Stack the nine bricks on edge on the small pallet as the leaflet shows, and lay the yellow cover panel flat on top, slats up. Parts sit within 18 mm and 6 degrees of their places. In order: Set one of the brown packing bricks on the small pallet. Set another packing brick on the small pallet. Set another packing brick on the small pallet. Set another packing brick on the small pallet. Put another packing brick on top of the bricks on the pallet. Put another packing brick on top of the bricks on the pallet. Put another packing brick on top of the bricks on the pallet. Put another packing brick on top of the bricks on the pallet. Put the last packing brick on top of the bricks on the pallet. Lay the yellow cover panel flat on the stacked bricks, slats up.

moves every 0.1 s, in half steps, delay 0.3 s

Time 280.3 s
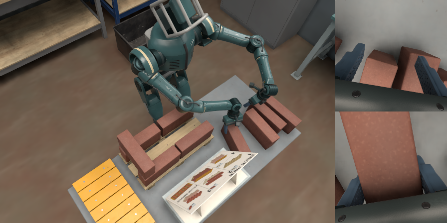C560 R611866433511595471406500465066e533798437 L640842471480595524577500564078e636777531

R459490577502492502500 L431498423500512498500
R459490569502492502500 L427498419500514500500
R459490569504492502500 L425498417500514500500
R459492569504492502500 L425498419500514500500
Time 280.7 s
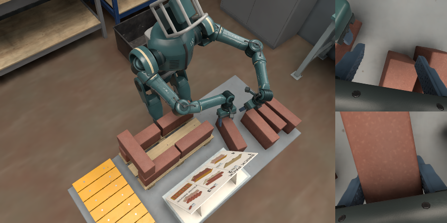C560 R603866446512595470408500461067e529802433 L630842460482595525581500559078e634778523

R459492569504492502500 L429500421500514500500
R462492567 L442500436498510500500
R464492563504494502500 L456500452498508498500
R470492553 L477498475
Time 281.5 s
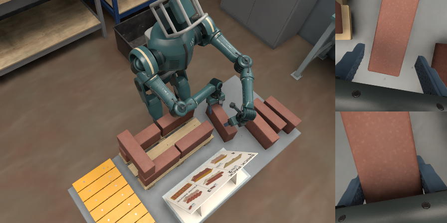C560 R590866467514595471411500455067e526807434 L608842434486595528589499546078e615779494

hold
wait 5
L494528508500500502500
L489556514500502502500
L490566512
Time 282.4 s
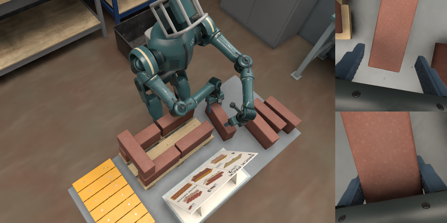C560 R589866468514595471411500455067e526807434 L608842434486595528589499546078e615779494

L494556506
L496550502
L498548502
L498548500
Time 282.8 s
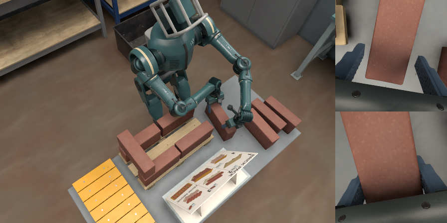C560 R589866468514595471411500455067e526807434 L606852436485595528589500545078e614784495

L500544500
L500526500
L500508500
hold
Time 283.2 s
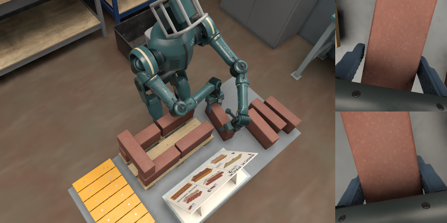C560 R589866468514595471411500455067e526807434 L606864436485595528589500545078e610790493

hold
L498498502500500500460
L500498502500500500460
L500498502500500500460
L498498500500500500460
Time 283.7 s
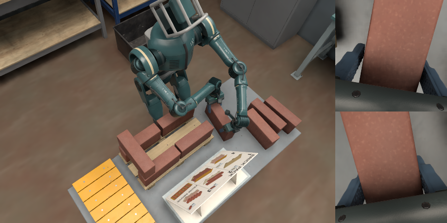C560 R589866468514595471411500455067e526807434 L606865436486595528589500545078e610791493

L498498500498498500490
L498498500498498502490
R496490508502498502500 L498494500498498502490
R498486502 L498488500
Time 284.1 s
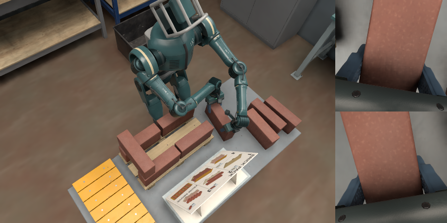C560 R589866468514595471411500455067e526807434 L606865437487595528589499545067e610791493

R500476500500500502500 L498476500
R500462500 L498460500
R500438500 L498436500
R500418498e513450480 L498414498
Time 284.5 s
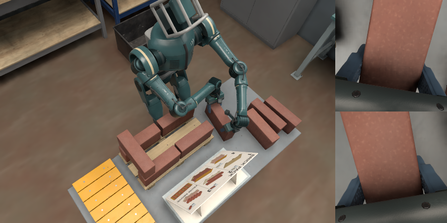C560 R589865469513595471411499454067e526807434 L606865437486595528589500545067e611791494

R500394500e517436477 L500388496
R500386500e521424477 L500380496
R498388500e521418477 L498384498500500500500
R496394502e521400477 L498390500
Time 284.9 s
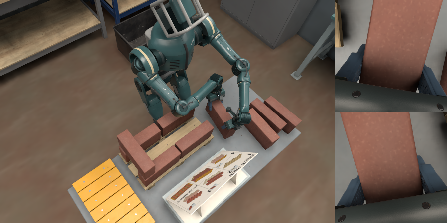C560 R589855469513595471411498454067e527803432 L606855437485595528589500546067e613787495

R494396498e515398479 L496392498500500500500
R488398494e507392480 L492392494
R475410483500494498500e489396472 L484406487500494500500
R457432470500484500500 L481426481500482500500
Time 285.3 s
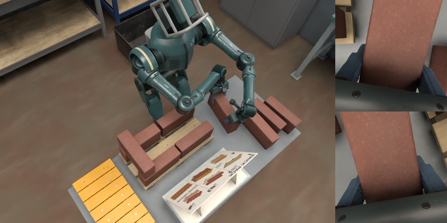C560 R589832468513595472411499454067e532781427 L606832436486595528589500546067e618774496

R442454458500474500500e442456442 L475448475500474500500e492480492
R434464448500472500500e426470435 L469458471500470500500e481490479
R430468443500472500500e414480435 L461462467500472502500e475488475
R428468441500472500500e404484438 L459464466500472502500e475486475
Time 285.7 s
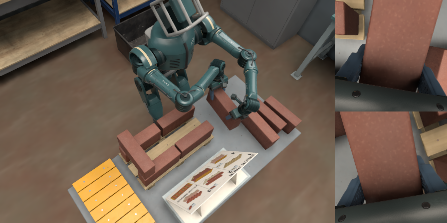C560 R583820464516595473415499447067e529767422 L603820433483595526585500553067e617768495

R428470441500472500500e398490444 L459466468500472502500e473486479
R430470441500472500500e388492450 L459464470500470502500e477486477
R434470444500474500500e391490462 L461464473500472500500e477484483
R442474450500476500500e401492474 L465466477500476500500e478486487
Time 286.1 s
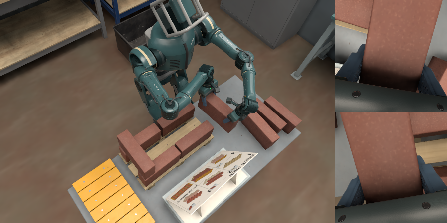C560 R569815451522595477430499429067e512763408 L595815426478595522570500571067e612767490

R451476460500482502500e417488483 L471470481500482502500e480480487
R463480471500486502500e436490492 L476474487500486502500e486482491
R477482483500492502500e460492497 L486476493500492502500e490488492
R488488494e486500499
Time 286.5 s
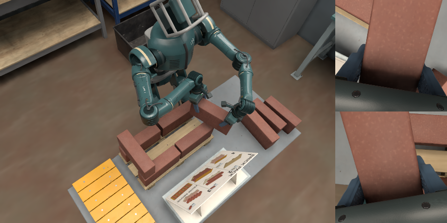C560 R556811439527595483447500415067e485762399 L587811420474595516553500585067e607765486

Re500502500
Re502500500
Re500492500 L500484504
hold
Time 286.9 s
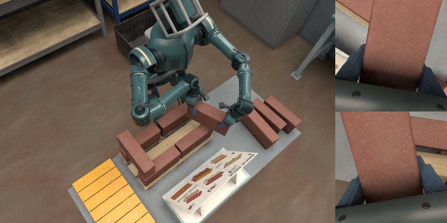C560 R553810436528595484451500413067e480762398 L585810418473595515549500587067e606764485

hold
hold
R496488504 B500498498
B500494493
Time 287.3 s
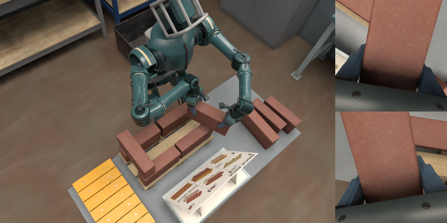C560 R554810436528595484451500413067e479762398 L585810418473595515549500587067e606764485

B500489486
B500483479
B500477473
B499472467
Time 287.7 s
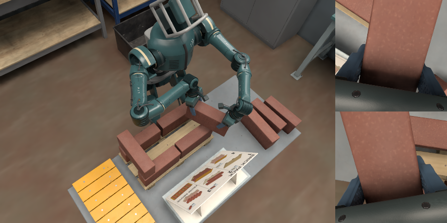C560 R552810435527595483450499413067e478762398 L583810417473595515550500587067e605764484

R494490502 B499468462
B499465459
B499464457
B498464456
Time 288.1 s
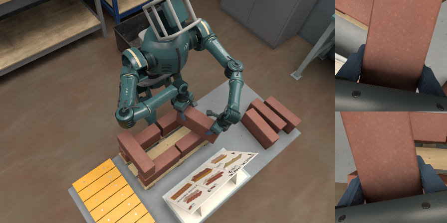C560 R533810424526595481442499419067e456762394 L563810403475595518558500581067e591764467

B498464456
B499465458
B500467461
B500471465
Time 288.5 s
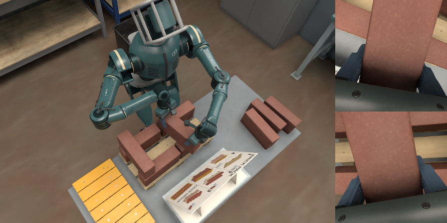C560 R508810412523595478432499427067e427762393 L535810388477595521568500573067e571764448

B499476470
B499481477
B500486484
B500492491
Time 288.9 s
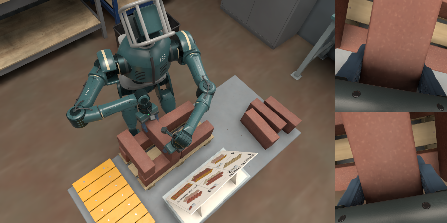C560 R487810405521595475424500435067e404762395 L510810378480595523576500566067e553764434

hold
hold
hold
hold
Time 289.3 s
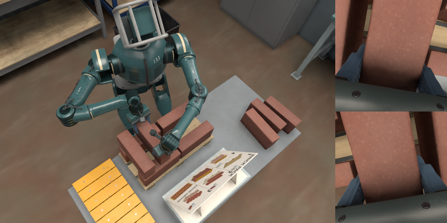C560 R480810403520595475422499437067e397762396 L503810375480595524578500563067e547764431

hold
hold
hold
R500508506500500500500 L502508504500500500500
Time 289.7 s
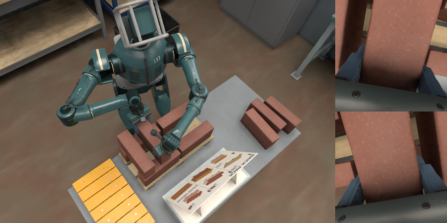C560 R480810404520595475422499437067e398762396 L503810376480595524578500563067e547764431

R502528506 L504528504
R504534506 L504534504
R502522504 L504520502
R500512506 L500512504
R498508506 L498508504
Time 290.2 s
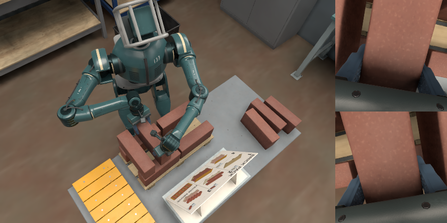C560 R480815404520595475422499437067e398765396 L503815376480595524577500563067e548766431

R498500506 L500500502
hold
hold
R500504502498500500511 L500504502498500500511
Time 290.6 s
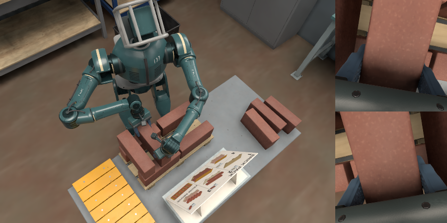C560 R481821404520595475422500437067e398768395 L504821376480595524578500563067e548769431

hold
hold
R500504502500500502500 L502504500
R500490502 L500492500
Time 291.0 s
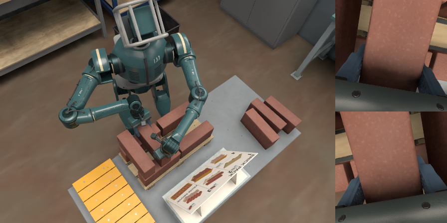C560 R481821404520595475422500437068e398769396 L504821376481595524578500563071e547769431

R498468502 L500468502
R498446500 L500446502
R498434500 L500432500
R500434500 L500434500
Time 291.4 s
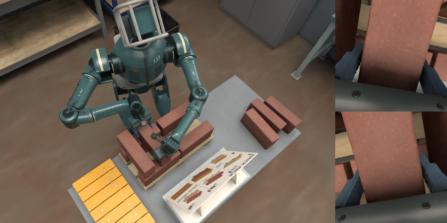C560 R481821404520595475422500437078e398769395 L504821376481595524578500563078e548770431

R500446500e504464502 L500446500
R500466500 L500466500
R500486500 L500484500
hold
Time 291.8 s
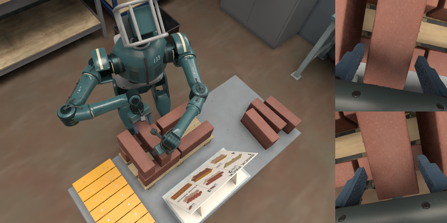C560 R481808404520595475422500437078e398762395 L504808376481595523578500563078e547763431

hold
hold
hold
hold
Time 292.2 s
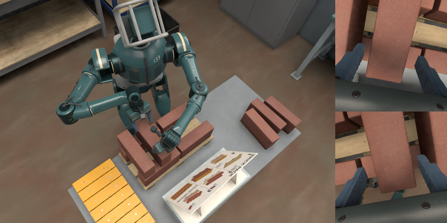C560 R481804404520595475422500437078e398759396 L504804376481595524578500563078e547761431

L502500500
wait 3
B500501501
B500503502
L500500500 B499507504
B498511506
B497515508
B497518511
B497521513
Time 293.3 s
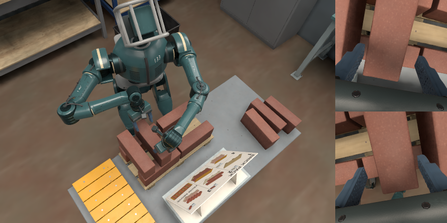C560 R482804405520595475423500436078e400759396 L506804377481595524577500564078e548761432

B497525515
B496528516
B495530517
B494532519
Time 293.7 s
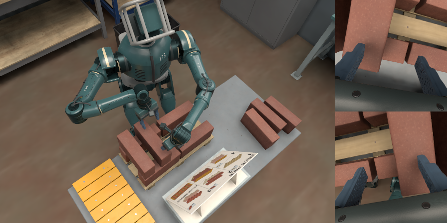C560 R493804410521595476425500434078e413759398 L518804382480595523575500566078e560761440

B494534520
B494536522
B494538522
B494539523
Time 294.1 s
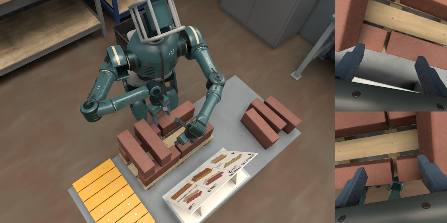C560 R507804416522595477428500431078e426759400 L533804390479595522572500570078e571761448

L500500500 B494540523
B493540524
B493541524
B493540524
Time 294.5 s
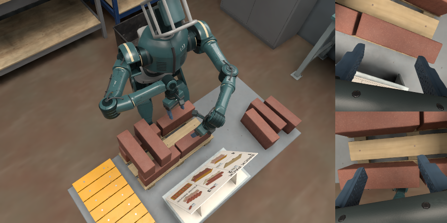C560 R527804426524595478433500426078e447759405 L554804402477595520567500574078e588761462

B494539523
B494538523
B494537522
B494535521
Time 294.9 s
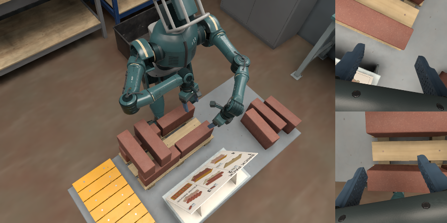C560 R549804440525595480439500421078e473759414 L578804418476595519561500579078e609761483

B494533519
B495531518
B496529517
B496526515
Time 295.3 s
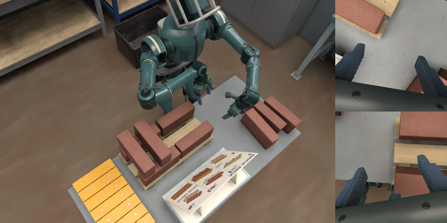C560 R564804451526595481443500418078e488759419 L595804431475595517557500582078e620761495

B496523513
B497519511
B498516510
B498512508
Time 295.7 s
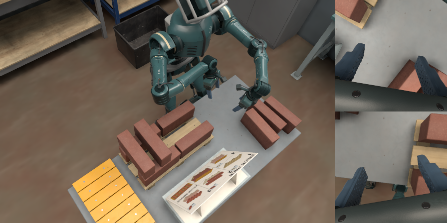C560 R578804462527595483447500415078e503759426 L609804443474595516553500585078e631761508

B499508505
B499504502
hold
hold
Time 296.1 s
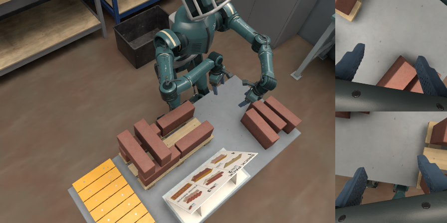C560 R585804468528595483450500413078e511759430 L617804450473595515550500587078e637761516

hold
hold
R522500495500504500500 L519500531500504500500
R546500490498510498500 L540500560498510498500
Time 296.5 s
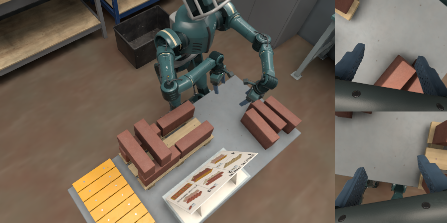C560 R586804469528595484450500413078e512759431 L618804451473595515550500587078e638761517

R568500489498514498500 L563500570498514498500
R577498487498516498500 L574500563498518498500
R581498483498518496500 L580500555498518498500
R583498481498518496500 L584502551500518498500e538484547
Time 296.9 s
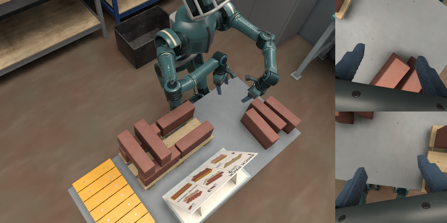C560 R594804467528594481445499416078e519759432 L625804460475596516555500584078e648762526

R585498481498518496500 L588502547500518498500e532478547
R585498481498518496500 L591500541498518498500
R587498483498518496500 L593500539498518498500
R587500483498518498500 L595502536498518498500
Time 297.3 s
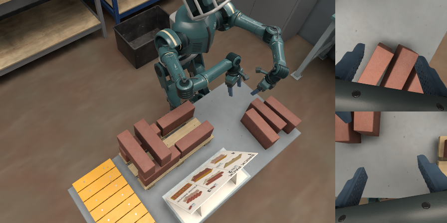C560 R609804464526594477436500423078e530759435 L640804470478596518564500577078e656761534

R587504481498518498500 L597506532498518498500
R585510481496518496500 L595512530498520498500
R579522483496518496500 L591526529498518496500
R573536487498516496500 L583540531498516496500
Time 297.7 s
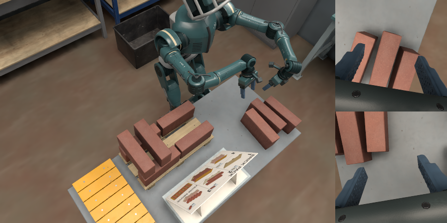C560 R627804460524593473426499432078e544758441 L660804478482597518574501568078e661759542

R560554488498512496500 L565556534498512498500
R548570490496508498500 L547570540498508498500
R530582493496504498500 L522582545498504498500
R516588499 L504588550498502498500
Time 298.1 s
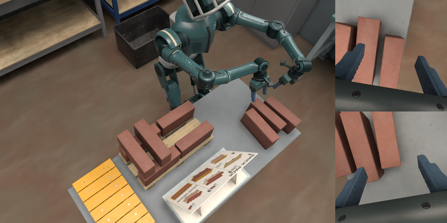C560 R643810457522592469419500442078e558761451 L678811485486597519581501558078e663761545

R504590500498500496500 L490590552498500498500
R500586502 L482586551498500498500
R498574502498500498500 L476572551498500498500
R500554502498500498500 L474554547496500500500
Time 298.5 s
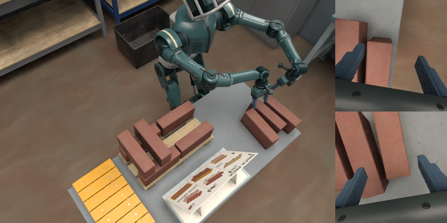C560 R648829456522591466417499444078e563771456 L681830496487597518583500556078e668771558

R500530502 L483528529
hold
hold
hold
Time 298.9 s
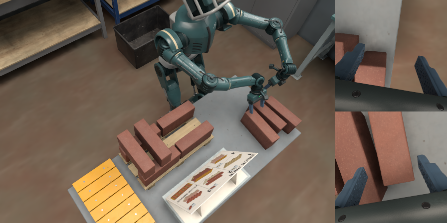C560 R648841456523591465417500444078e563778457 L677842505488598516583501555078e670775569

L500500500
hold
R502516494500500500496
R505546484
R507564482
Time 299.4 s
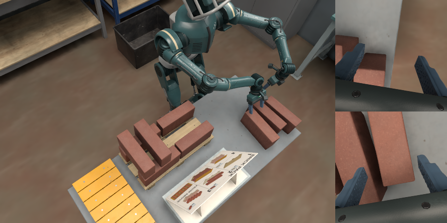C560 R648841456523591465417500444078e563778457 L677842505488598516583501555078e670775569

R503562486
R498556492
R496552496
R498552498
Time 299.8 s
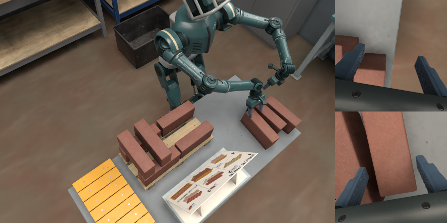C560 R649851453523591465417500444074e564782459 L677842505488598517583501555078e670775569

R500550498
R500538498
R500518500
hold
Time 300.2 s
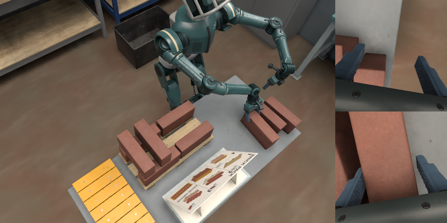C560 R648862453523591465417500444074e564788462 L677842505488598516583501555078e670775569

hold
R502500502500500500460
R504500504500500500460
R498496508500500500460
R489494514500500500490
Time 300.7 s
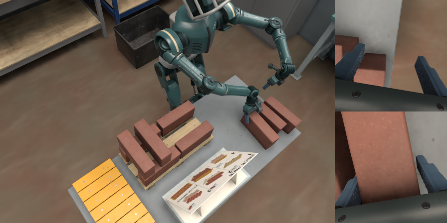C560 R648865452523591465417500444074e565791464 L677842505488598516583501555078e670775569

R479492523500498500490
R471492535500496500490
R464492545500496500500
R460492551500496500500 L496498498
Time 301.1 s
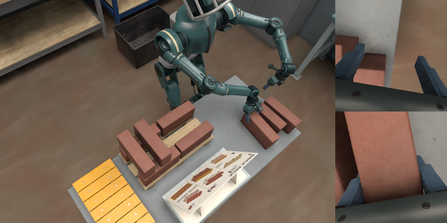C560 R649865453523591465417500444066e565791464 L677843505488598517583501555078e670775569

R456492556500496500500 L479498481500498498500
R456492556500496500500e485490479 L457498460e493496462
R456492556502496500500e489490484 L440498442502496500500
R456492556502496502500 L432498431502494500500
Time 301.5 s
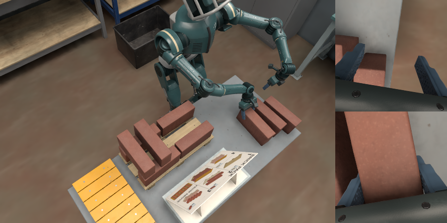C560 R641865462525590465418500442067e559790457 L677843504488598517583501556078e670775568

R454492558502496502500 L425498427
R454492558502494502500 L425498427500496500500
R454494556 L425498427500494500500
R456494556502496502500 L427500427
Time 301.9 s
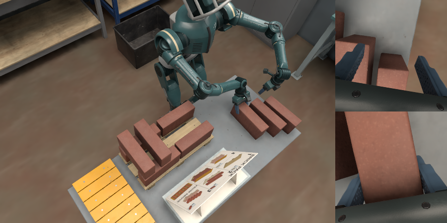C560 R633865470526590465419500441067e558789455 L666842493488598517582500558078e668775558

R454494558 L427500427500496500500
R452494558502496502500 L430498431500496500500
R454494554 L442498444498496500500
R460494549502496502500 L460498458
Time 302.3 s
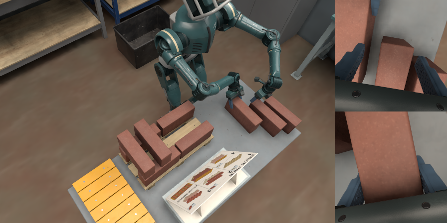C560 R623865482527590465421500439067e555791454 L649842476487598518580499560078e658777539

R468494541 L479498479
R477494533e506496504 L492498494
R485494521
hold
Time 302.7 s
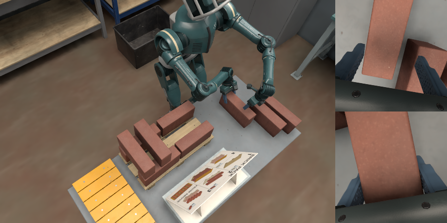C560 R615865491527590466422500438067e555793454 L638842465487598517578500562078e652778530

hold
hold
hold
hold
